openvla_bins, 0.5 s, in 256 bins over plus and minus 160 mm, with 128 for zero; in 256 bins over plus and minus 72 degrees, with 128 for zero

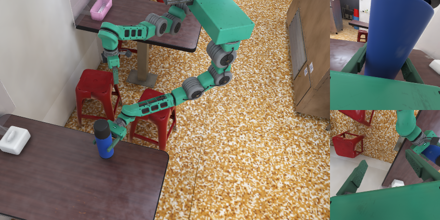R -258 -181 1351, -8 61 79, 36 75 -55, 104. L -309 176 1317, -47 66 -59, -88 -42 23, 72. Base. Camera 1319, 8 -61 -79

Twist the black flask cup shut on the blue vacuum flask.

128 128 128 128 128 128 255 121 202 72 128 128 129 153 128 128 128
